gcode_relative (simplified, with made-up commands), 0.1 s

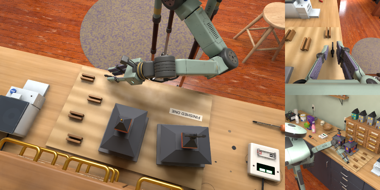R 655 -57 59, 21 -79 -58, -96 -26 1, 24. Base. Camera 920 242 713, -35 -21 -91, -51 86 -1

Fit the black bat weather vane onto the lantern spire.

G91 G1 X0.2 Y0.0 Z-2.6
